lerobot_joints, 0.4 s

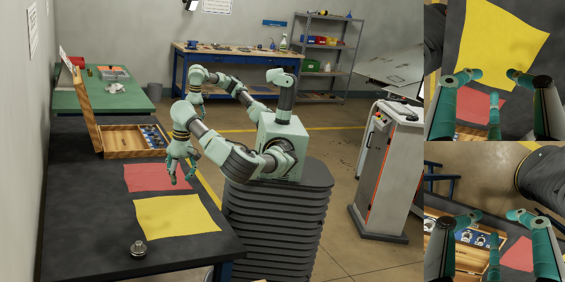R joints 119 60 -95 108 -118 132 77, 419 -330 152, 0 0 -100, -26 97 0, 50, tips 0 -33 147, 28 16 146, -29 17 147. L joints 120 60 -96 109 -117 130 79, 418 331 150, 1 0 -100, 26 97 0, 49, tips 0 33 147, 28 -16 146, -28 -16 146. Torso joints 247. Base. Camera 321 1519 761, -1 -93 -36, -99 -3 10
{"right_j1.pos": 119.4, "right_j2.pos": 60.3, "right_j3.pos": -95.4, "right_j4.pos": 108.4, "right_j5.pos": -117.6, "right_j6.pos": 131.5, "right_j7.pos": 77.3, "right_grip.pos": 35, "right_thumb_x.pos": 0.0, "right_thumb_y.pos": -32.8, "right_thumb_z.pos": 146.6, "right_index_x.pos": 28.3, "right_index_y.pos": 16.2, "right_index_z.pos": 146.5, "right_middle_x.pos": -28.6, "right_middle_y.pos": 16.6, "right_middle_z.pos": 146.7, "left_j1.pos": 119.5, "left_j2.pos": 60.1, "left_j3.pos": -95.6, "left_j4.pos": 109.4, "left_j5.pos": -116.8, "left_j6.pos": 130.3, "left_j7.pos": 78.9, "left_grip.pos": 35, "left_thumb_x.pos": 0.0, "left_thumb_y.pos": 33.0, "left_thumb_z.pos": 146.6, "left_index_x.pos": 27.9, "left_index_y.pos": -16.2, "left_index_z.pos": 146.3, "left_middle_x.pos": -28.1, "left_middle_y.pos": -16.2, "left_middle_z.pos": 146.4, "t1.pos": 246.6, "forward.pos": 0.0, "left.pos": 0.0, "turn_left.pos": 0.0}

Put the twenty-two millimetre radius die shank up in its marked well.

{"right_j1.pos": 119.2, "right_j2.pos": 60.4, "right_j3.pos": -95.5, "right_j4.pos": 108.0, "right_j5.pos": -117.6, "right_j6.pos": 131.3, "right_j7.pos": 76.8, "right_grip.pos": 35, "right_thumb_x.pos": 0.0, "right_thumb_y.pos": -33.0, "right_thumb_z.pos": 147.0, "right_index_x.pos": 28.8, "right_index_y.pos": 16.6, "right_index_z.pos": 147.0, "right_middle_x.pos": -28.8, "right_middle_y.pos": 16.7, "right_middle_z.pos": 147.3, "left_j1.pos": 119.4, "left_j2.pos": 59.6, "left_j3.pos": -95.6, "left_j4.pos": 109.1, "left_j5.pos": -116.9, "left_j6.pos": 130.3, "left_j7.pos": 79.1, "left_grip.pos": 35, "left_thumb_x.pos": 0.0, "left_thumb_y.pos": 33.1, "left_thumb_z.pos": 146.6, "left_index_x.pos": 27.6, "left_index_y.pos": -16.4, "left_index_z.pos": 146.6, "left_middle_x.pos": -27.8, "left_middle_y.pos": -15.7, "left_middle_z.pos": 145.7, "t1.pos": 246.6, "forward.pos": -32.0, "left.pos": 35.5, "turn_left.pos": 7.4}
